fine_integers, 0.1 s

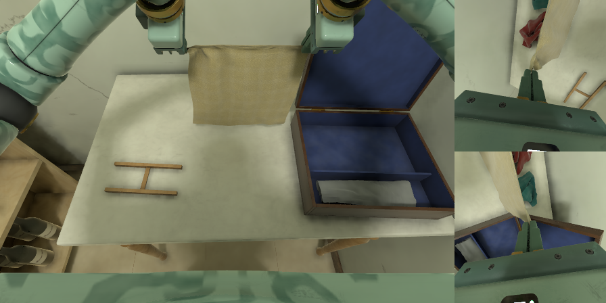R 549 -163 305, 49 0 -87, 87 -1 49, 2. L 551 94 305, 51 0 -86, -86 1 -51, 1. Base. Head 0 58. Camera 133 0 566, 53 0 -85, 0 -100 0
54881,-16304,30528,19408,19222,5110,199,55053,9372,30488,-19129,19284,-5247,110,0,0,0,7,10125

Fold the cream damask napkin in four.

54942,-16303,29841,19414,19187,5065,345,55119,9567,29809,-19133,19279,-5219,232,-4,9,-3,13,10125
